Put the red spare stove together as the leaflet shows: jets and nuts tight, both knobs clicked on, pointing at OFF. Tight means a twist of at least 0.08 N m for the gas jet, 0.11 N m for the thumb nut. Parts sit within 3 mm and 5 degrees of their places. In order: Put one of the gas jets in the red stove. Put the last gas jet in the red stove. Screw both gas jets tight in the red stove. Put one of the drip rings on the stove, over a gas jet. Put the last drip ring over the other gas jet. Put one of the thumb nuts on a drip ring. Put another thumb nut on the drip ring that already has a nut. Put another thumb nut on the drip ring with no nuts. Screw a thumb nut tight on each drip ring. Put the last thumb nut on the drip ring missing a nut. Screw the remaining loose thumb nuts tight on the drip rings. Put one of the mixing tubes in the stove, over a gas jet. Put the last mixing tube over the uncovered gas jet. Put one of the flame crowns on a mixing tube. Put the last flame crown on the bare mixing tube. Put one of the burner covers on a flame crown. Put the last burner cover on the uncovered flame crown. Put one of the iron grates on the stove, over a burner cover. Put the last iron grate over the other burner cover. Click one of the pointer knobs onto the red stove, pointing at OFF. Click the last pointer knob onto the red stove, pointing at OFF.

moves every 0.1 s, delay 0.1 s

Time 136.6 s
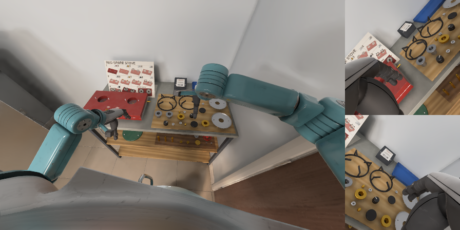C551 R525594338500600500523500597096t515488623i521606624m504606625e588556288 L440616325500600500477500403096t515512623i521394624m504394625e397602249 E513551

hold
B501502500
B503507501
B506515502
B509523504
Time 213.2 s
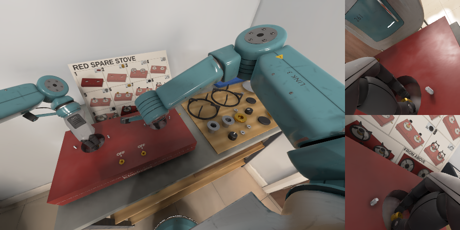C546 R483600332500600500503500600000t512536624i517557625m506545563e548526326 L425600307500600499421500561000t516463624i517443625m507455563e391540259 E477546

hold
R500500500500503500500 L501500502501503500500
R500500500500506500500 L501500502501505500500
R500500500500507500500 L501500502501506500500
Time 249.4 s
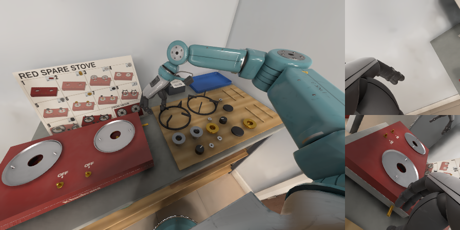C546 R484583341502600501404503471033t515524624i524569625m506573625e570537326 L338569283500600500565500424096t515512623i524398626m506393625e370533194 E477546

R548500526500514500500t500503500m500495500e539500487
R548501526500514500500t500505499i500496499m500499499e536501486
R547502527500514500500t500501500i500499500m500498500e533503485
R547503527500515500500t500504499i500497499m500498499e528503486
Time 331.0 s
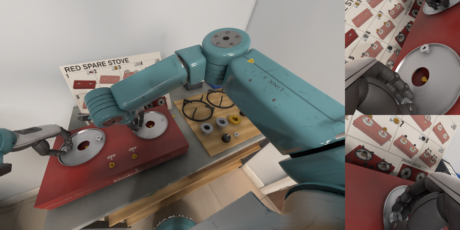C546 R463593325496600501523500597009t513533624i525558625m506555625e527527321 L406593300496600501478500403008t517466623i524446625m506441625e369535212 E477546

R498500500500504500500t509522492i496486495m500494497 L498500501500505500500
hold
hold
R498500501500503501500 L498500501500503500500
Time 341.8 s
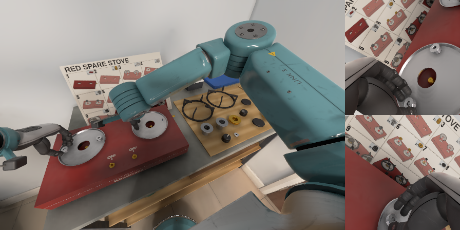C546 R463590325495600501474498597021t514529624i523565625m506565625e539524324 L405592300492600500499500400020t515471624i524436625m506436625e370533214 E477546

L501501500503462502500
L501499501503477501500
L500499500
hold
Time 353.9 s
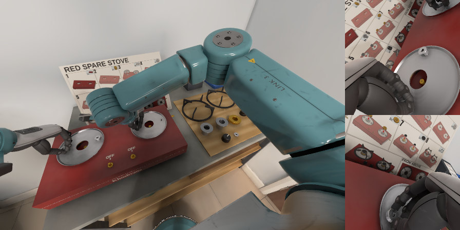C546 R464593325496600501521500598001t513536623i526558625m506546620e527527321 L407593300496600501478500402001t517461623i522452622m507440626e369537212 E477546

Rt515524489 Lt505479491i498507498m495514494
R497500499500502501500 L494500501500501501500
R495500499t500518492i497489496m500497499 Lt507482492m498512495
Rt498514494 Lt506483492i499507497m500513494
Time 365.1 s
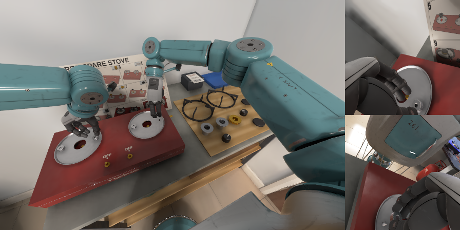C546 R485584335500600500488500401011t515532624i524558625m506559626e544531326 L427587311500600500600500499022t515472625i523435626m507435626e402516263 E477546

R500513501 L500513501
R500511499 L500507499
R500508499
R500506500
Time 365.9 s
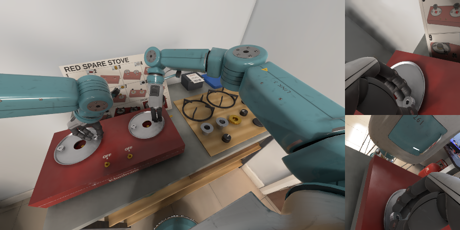C546 R485591335500600500488500401011t515532624i524558625m506559626e544535326 L427591311500600500600500499022t515472625i523435626m507435626e403520265 E477546

R500500500t501512497m500493497 Lt500496500i500504500m500504500
R500501500t501514496i499494498 Lt500494500i500506500m500506500
R500502500m499492496 L500501500t500494500i500506500m500506500
Lt500499500i500507500m500506500
R500502500 Lt500495499i500503499m499503499
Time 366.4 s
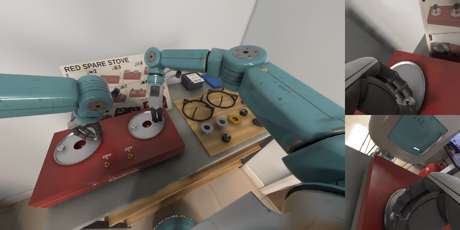C546 R485591335500600500488500401011t515533624i524558625m506559625e544536326 L427591311500600500600500499014t515469625i524439626m507439626e403520265 E477546

R500502500500503500500 L500502500500504500500t501489497i499505498m499505497
R499502500500521500500e519496502 L501502501500523500500t501483495i499506497m499506496
R499502501500540500500 L500501501500543500500t501484494i499507497
R499502501500550500500e548493501 L500501500500554500500t501485495m500506497e469492470
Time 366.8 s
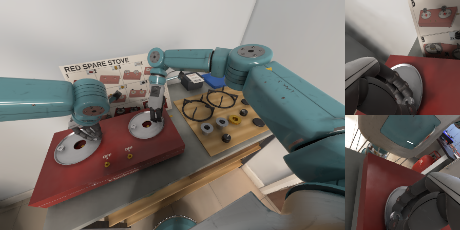C546 R485592335500600500469500405010t515533624i524558625m506558625e547535327 L427592312500600499597500478011t515467625i524441625m506441625e401519263 E477546

R499502501500552500500 L499501500500557499500m500507497
R500502501499553500500e545484494 L499500501500557499500e463500460
R499501502499553501500m500494498 L500500501501556500500
R500501502500549501500e528473489 L500500501501552500500e474506462
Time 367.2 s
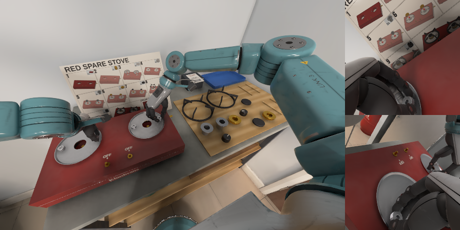C546 R485592336501600500413501451010t515533624i524558625m506558625e566531326 L427592312500600499551499414010t516467624i524442625m506441625e387518250 E477546

R500501502500544501500 L500500501500548499500
R499501502500537501500e499458487 L500500501500540499500e489498478
R499501501500528501500 L500500501500530500500
R500501501500521501500 L500500501500523500500
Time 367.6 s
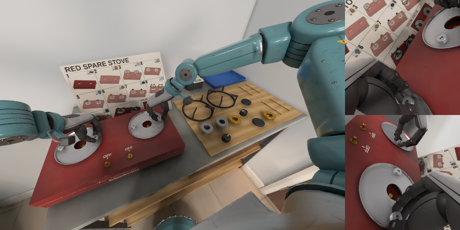C546 R485592336500600500400500508010t516532624i524558625m506557625e573517321 L427592311500600499489499401010t516467624i524442625m506441625e379519236 E477546

R499502502500518501500 L500500501500520500500e499498496
R500501502500518500500e475467486 L500500501500519499500
R501501501500518499500e484481491 L500500501500519500500
R500502501500521499500e500502501 L500500502500523500500e494517499
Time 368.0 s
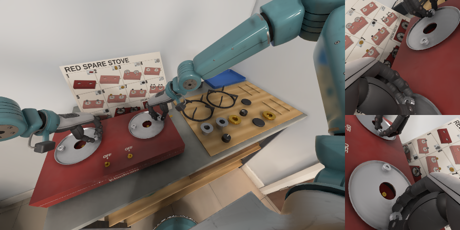C546 R485592336500600499406500534010t516532624i524558625m506557625e565502316 L427592312500600499461499408010t516467624i524442625m506441625e378518234 E477546

R500502501500526500500e511520510 L500500501500529500500
R500502502501530500500e512530515 L500500501500533500500
R500501502501534500500e504530515 L500500501500537500500
R501501502500541500500 L501500501500544500500t498486495i498506498m500505498
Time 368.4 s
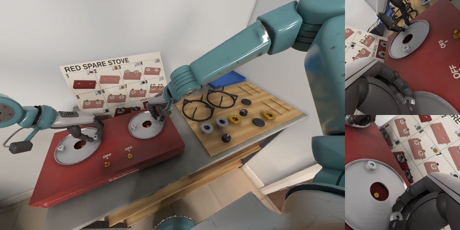C546 R485592336500600500425500566010t515532624i524558625m506558625e567507318 L427592312499600499427499432010t517467624i524442625m506441625e376526235 E477546

R501501502500546500500 L501500501500550500500
R501501502501550500500e458498502 L501500501500554500500
R501501502501552500500 L501500501500556500500
R501501502500553499500e451500497 L501500501500557500500e533507545
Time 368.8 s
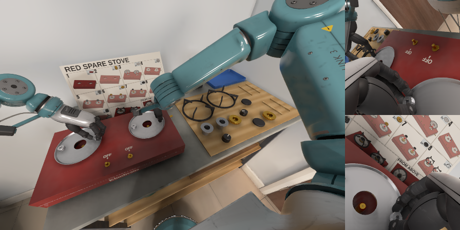C546 R485592336499600500482500598011t515532624i524558625m506557625e557511321 L427592312499600500400499497011t517467624i524441625m506441625e381535246 E477546

R501501502500553499500 L501500501499558500500
R501501501500552499500e461515499 L501500501499558501500e542501541
R502501501500547499500 L501500501499552501500
R502501501500530499500 L501500500499532501500
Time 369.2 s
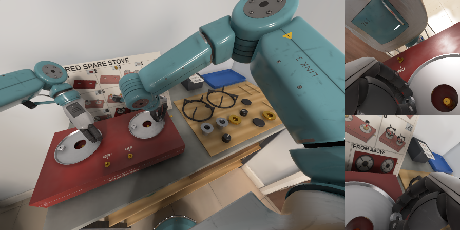C546 R485592336499600500554500584011t515532624i524557625m506557625e539513320 L427592312501600501429500571010t517466624i524441625m506441625e395538263 E477546

hold
L501500500500503501500
hold
Lt497487496
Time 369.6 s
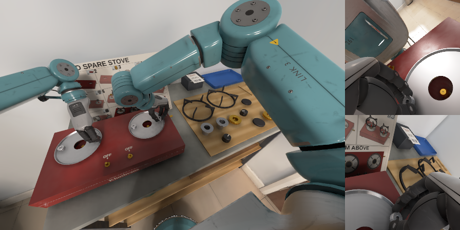C546 R485592336500600501568500573011t515532624i524557625m506557625e535516320 L427592312501600500444500583010t517466624i524441625m506441625e401538267 E477546

Rm500496498
R500500500502500496500t500507498i499498499m500498499 L501499500500500498500t498494498i499503499m500502499
R499498499505500490500t500499500i500501500m500499500 L500498500501500492500t501500500i500499500m500499500
R499496499504486489500m500501500 L499497500500486491500t501501500e486503489
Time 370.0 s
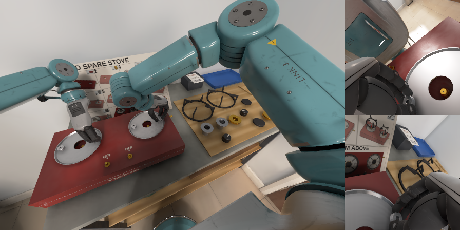C546 R485591336503600503568496573012t514531624i524558625m506558625e533516320 L427592312504600501444501583012t516467624i524440625m506441625e400538267 E477546

R500495500500464493500t500499500i500501500m500501500 L500495499498464494500t500501500i500499500m500498500
R501495500496449497500t500498500i500502500m500502500 L500494499496449497500t500502500i500499500m500498500e463499465
R501495499495444498500t500497500i500504500m500504500 L499495499495445498500t500503500i500497500m500496500e462498459
R501496499495444498500t500497499i500506500m500506499 L499497499494444498500t500503500e464496455
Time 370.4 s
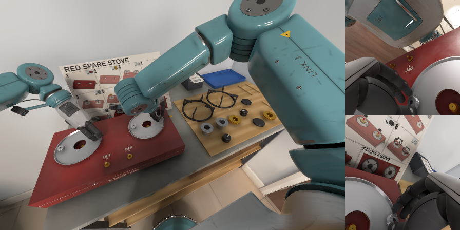C546 R485590336509599507521491597016t515528625i524560625m506560626e537513319 L427590312511599503410509543016t516469624i524438626m506438625e390539258 E477546

R501498499495444498500t500499500m500505500 L500499499494444497500i500497500m500497500
R500500500494444498500e557505503 L500500499495444497500t499501500m500498500e473491453
R500500500494445498500t500501500 L499500498495445498500
R501499500495451499500i500501501m501501500e540505497 L500499498496451498500
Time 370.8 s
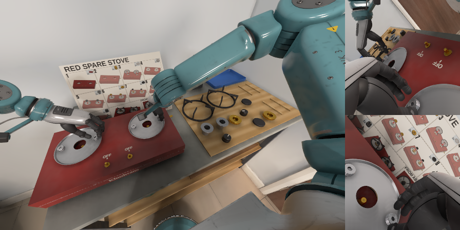C546 R485589335508600506444500583023t515527625i524565625m506565625e560511321 L427589312510599504407511465022t516472624i524434626m506435625e377536240 E477546

R501500500496460499500e525497495 L501500499497460498500
R500500501497466500500 L501500500498467498500e501469488
R499500501497469500500 L500500499498469498500
R500500501497471499500e510519505 L500500499497471498500e507471498
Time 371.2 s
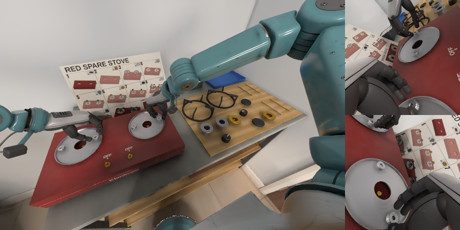C546 R485590336506600505408504539024t515527624i524566626m507566625e571512320 L427590312510599506441511420023t516472624i524434626m506435625e374527230 E477546

R500500501497472499500e511532509 L501501499497472499500e503488499
R500500501497472499500e508537510 L500501500497472499500e498505500
R500499501498471499500e502536509 L500499501498472499500e496515502
R500500500497464499500e492542510 L500501500497464499500e497523511
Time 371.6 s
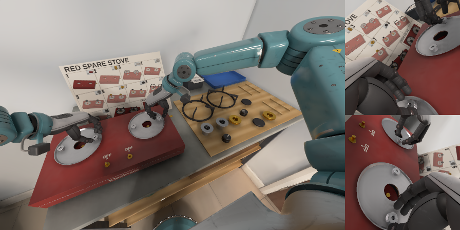C546 R485589336506600503400506499024t515527624i524566626m507566625e574522322 L427590311509599506478508403023t516472624i524434626m506435625e376520229 E477546

R500501501496454498500 L500503501496454498500
R500503501495447498500 L500503502496447498500
R500503500495444498500 L500504501496445498500
R499505499495444498500 L500504500497460499500
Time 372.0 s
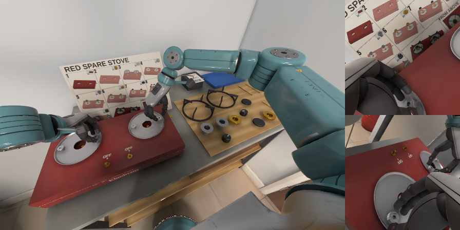C546 R485589336507600501423506437024t515527624i524566626m507566625e566536327 L427590312508599506543502410023t516472624i524434626m506435625e378526238 E477546

R499506500496444498500e440505498 L500503500499481500500
R499505499497459498500e454498496
hold
R501500501501496499500
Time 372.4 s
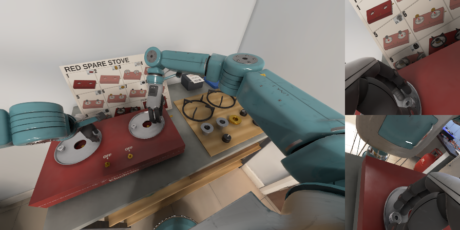C546 R485591335507600499478501403024t515527624i524566626m507566625e545540327 L427591312507600507565500424023t516472624i524434626m506435625e383526247 E477546

hold
hold
hold
R499502500t500501500i500497500m500499500 L500501500t500498500i500502500m500501500
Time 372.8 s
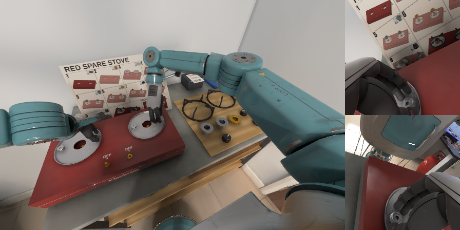C546 R485591335508600500479502402024t515527624i524566626m507566625e544539327 L427591312507600507565500424023t516472624i524434626m506435625e383526246 E477546

R499503500t500505500i500493500m500495500 L500502500t500495500i500506500m500505500
Lt500495500
Rt500505500i500493499m500495500 Lt499495500i499507500m500505500
Rt501500500i500498499m500495500 Lt499501500i499507500m500505500
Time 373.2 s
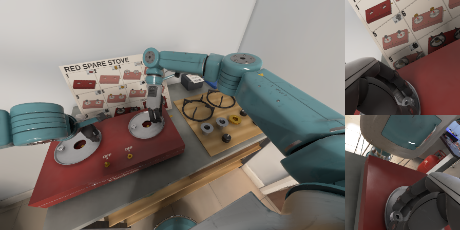C546 R485591335508600500478502402015t515531624i524561626m507562625e543540327 L427592311507600506565500424015t516469625i524440626m506439625e383526247 E477546

R500500500501504500500m500495500 L499500500500503500500i500507500m500501500
R501500501502522500500t501504499i499496499m500499499 L499501500501521501500t501493498i500503498m500502498
R501500501504542501500t501511497i499493498m499497497 L500501499503540502500t501486496i499503497m500503497e481503467
R501500501505553502500t501515495i498491497m499494496 L500500499504549502500t502482494i498504497m500505497
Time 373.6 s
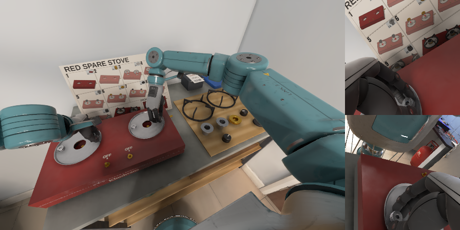C546 R485592335508600501459504409014t515531624i524560626m507561626e547539327 L427592312508600506549501413012t516469625i525443626m506441625e381527244 E477546

R501500500505554503500t501515496i498491497m499492497e554489497 L500500499505550502500t501484495i498506498m500506498
R500500500504547503500 L500500500504544501500t500486496i498508498e491498476
R500499500503539503500t503513496 L500500500504537501500
R500499501502534503500e521483494 L500500501503533500500
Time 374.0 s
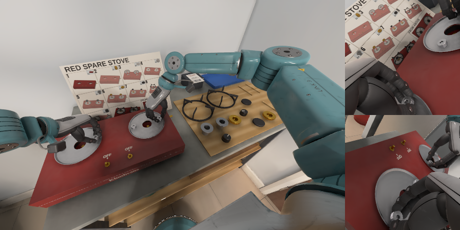C546 R485592336507600503410508458011t513533624i524558625m506559625e568536326 L427592311509599506485507401011t516466624i524442626m506440625e374528231 E477546

R500500501503533502500 L499500501503531501500e500495498
R500500501503532501500 L499500501503530501500
R500500500503531501500 L499500501503529501500
R500500500502532501500 L500500501503531501500
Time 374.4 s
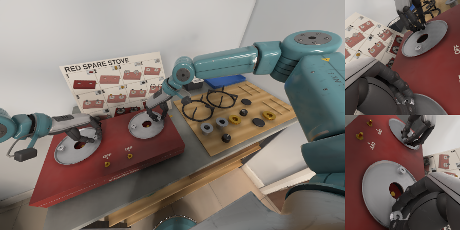C546 R485592336506600504400506504011t514533624i524558625m506559625e575528324 L427592311510599505444510418011t516467624i524442626m506440625e374527229 E477546

R500500500503535502500e500498500 L500499501503534501500e500515506
R500500500503538502500e497515504 L500499501504536501500
R500500501504542502500 L500500502504540502500
R500500501505549502500 L500500501504546502500
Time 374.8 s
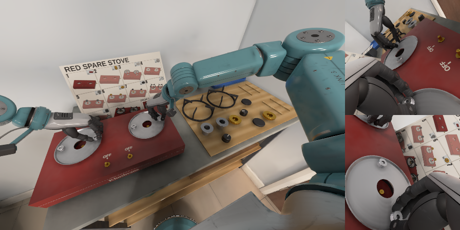C546 R485592335507600505415503553011t514533624i524558625m506559625e575527324 L427592311511599505412512454011t516467624i524442626m506440625e374534233 E477546

R499500501505553502500 L500500501504550502500
R499500501505555502500 L501500501504552502500
R500500501505555502500e444495501 L501500501504552502500e533502545
R500500501505556502500e443492496 L501500501504552502500
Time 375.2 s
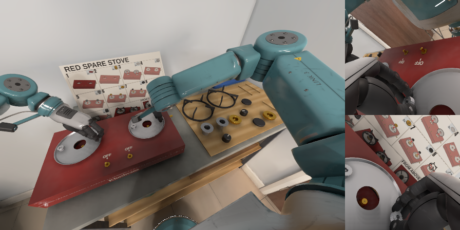C546 R485592335508600506475496597011t514533624i524558625m506559625e560528326 L427592311512599503403511523011t516466624i524442626m507440625e382540249 E477546

R500500501505555501500e442483489 L501499501505553503500
R500500501505555501500e445483485 L501500501505553503500
R500499501505546501500 L501499500503543503500
R501499501503525501500 L501499500501523502500
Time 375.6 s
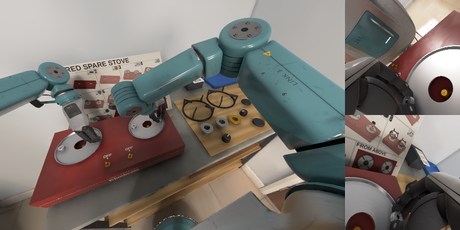C546 R485592335510599506550490586010t513533624i524558625m506559625e537523323 L427592312511599502444505583011t516466624i524442626m507440625e397540264 E477546

hold
hold
R501498501t503511497i499494498m500495497 L501499500t499489497i499506498m500505498
R501497501499496499500t501504499i499498499m500498499 L501497500500497501500t499496499i500502499m500502499
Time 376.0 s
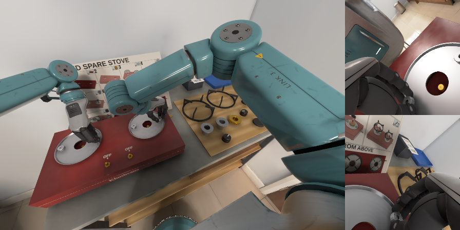C546 R485592335510599506561489578011t513533624i524557625m506559625e532524322 L427592312511599501454504589011t516466624i524442626m507440625e401539267 E477546

R501496501498478499500t500499500i500501500m500501500e516489502 L501496500498480500500t500501500i500499500m500499500
R501494501496458499500t500499500i500501500m500502500e533482504 L501494500496460499500t500501500m500499500
R501493500495447498500t500499499i500502500m500503500e545483505 L500494499495450499500t500502500i499499500m500498500
R501495500495445497500t500499499i500503500m500503500e551489505 L500494499495448498500t500502500i499499500m500497500
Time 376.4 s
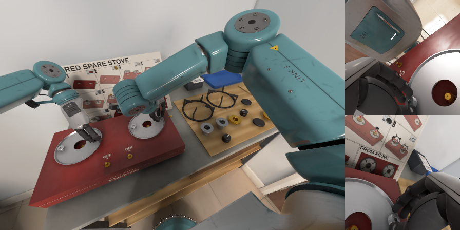C546 R485590336509599507526491596014t513530624i524558625m506560625e538520322 L427590312511599502425507566014t516469625i525439626m507439625e396540263 E477546

R500498500494444498500t500497500i500507500m500505500e555497504 L499497499495448498500t500505500i500495500m500495500
R500500499494444498500t501498500 L499499499495447497500t500503500i500494500
R501500499494444498500t501499501e554505498 L499500499496447498500t499502500i500496499e471493454
R501500499495446498500 L499500499496449498500
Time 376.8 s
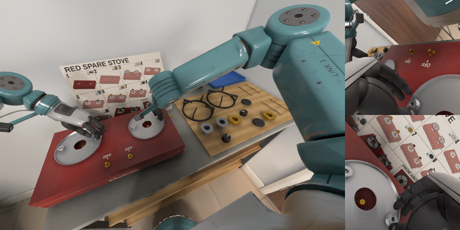C546 R485589336508599506449499586022t514528624i524565625m506565625e560518324 L427590312511599503401511495023t516472625i524435626m507434625e381539247 E477546

R501499500495451499500e532499494 L500500499496455498500e488494477
R501500500495457500500t501500500 L500500499497460498500e490484473
R499499501496462500500 L500501499498464498500
R499499501497466500500 L500500499498467498500e500470487
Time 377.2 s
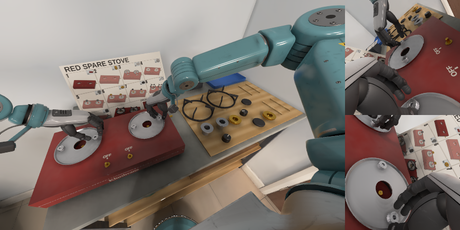C546 R485589335507600505407505535023t515528624i524566625m506566625e574518322 L427589312510599505424511436024t515472625i524434625m507434626e374534233 E477546

R499499502497469500500e504522505 L500500499498470499500
R500500501497470500500e500531507 L500499499497472499500e506474497
R500501500497469499500e495535508 L501500499497472498500e502491498
R500501500497467499500e494521505 L501501500497469498500e498508500
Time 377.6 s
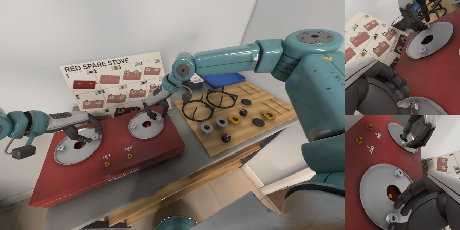C546 R485589336506600503401506491023t515528624i524566625m506566625e575527324 L427589311510599506457509410024t515472625i524434625m507434626e375522229 E477546

R500501500497466499500e481520507 L500500501497467499500e498518502
R499500501497463498500 L499499501497464499500
R500502501497456498500 L499501501497457499500
R500504501496449498500 L500504501497451498500
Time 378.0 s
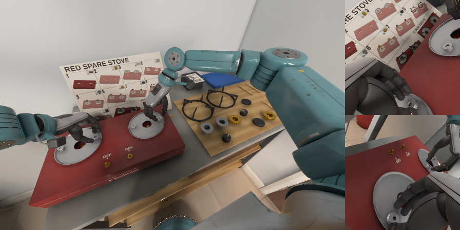C546 R485589336507600502419506442023t515528624i524566625m506566625e568537326 L427590311509599506505505400024t515472625i524434625m507434626e375526231 E477546

R499506500495446498500e443506500 L501505501496448498500
R499506500496452498500e445499497 L501505501496454499500
R499503500498471498500 L500503500498472500500
R500501500 L500501499499490500500
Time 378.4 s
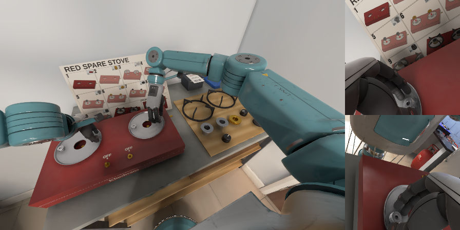C546 R485591335507600499475501403023t515528624i524566625m506566625e546540327 L427591312507600506566500425024t515472625i524434625m507434626e382526245 E477546

hold
hold
R500500501501500500500
hold
